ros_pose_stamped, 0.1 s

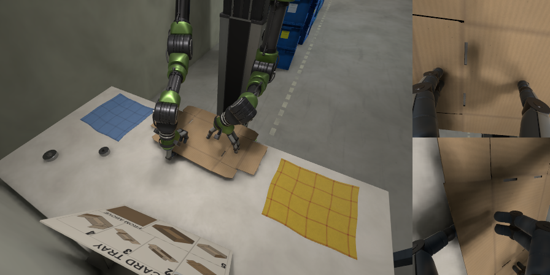R 575 67 16, -44 -2 -90, -90 -3 44, 42, tips 0 -31 130, 12 28 130, -12 28 130. L 452 216 20, 0 0 -100, 6 -100 0, 126, tips 0 75 145, 12 -74 146, -12 -74 146. Base. Camera 947 469 693, -54 -37 -76, -55 83 -2
right_pose: {position: {x: 0.5752, y: 0.0674, z: 0.0159}, orientation: {x: 0.701, y: -0.676, z: -0.158, w: 0.165}}
right_gripper: {position: 0.0418}
right_thumb: {thumb_x: 0.0000, thumb_y: -0.0309, thumb_z: 0.1299}
right_index: {index_x: 0.0115, index_y: 0.0279, index_z: 0.1303}
right_middle: {middle_x: -0.0115, middle_y: 0.0281, middle_z: 0.1302}
left_pose: {position: {x: 0.4524, y: 0.2155, z: 0.0196}, orientation: {x: 1.000, y: 0.028, z: 0.002, w: 0.000}}
left_gripper: {position: 0.1261}
left_thumb: {thumb_x: 0.0000, thumb_y: 0.0755, thumb_z: 0.1455}
left_index: {index_x: 0.0115, index_y: -0.0741, index_z: 0.1464}
left_middle: {middle_x: -0.0115, middle_y: -0.0740, middle_z: 0.1463}
base: {forward: 0.0000, left: 0.0000, turn_left: 0.000}

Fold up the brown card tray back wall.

right_pose: {position: {x: 0.5761, y: 0.0677, z: 0.0170}, orientation: {x: 0.701, y: -0.676, z: -0.157, w: 0.163}}
right_gripper: {position: 0.0405}
right_thumb: {thumb_x: 0.0000, thumb_y: -0.0291, thumb_z: 0.1293}
right_index: {index_x: 0.0115, index_y: 0.0272, index_z: 0.1302}
right_middle: {middle_x: -0.0115, middle_y: 0.0280, middle_z: 0.1303}
left_pose: {position: {x: 0.4525, y: 0.2159, z: 0.0138}, orientation: {x: 1.000, y: 0.028, z: 0.001, w: -0.001}}
left_thumb: {thumb_x: 0.0000, thumb_y: 0.0748, thumb_z: 0.1454}
left_index: {index_x: 0.0115, index_y: -0.0732, index_z: 0.1471}
left_middle: {middle_x: -0.0115, middle_y: -0.0735, middle_z: 0.1465}
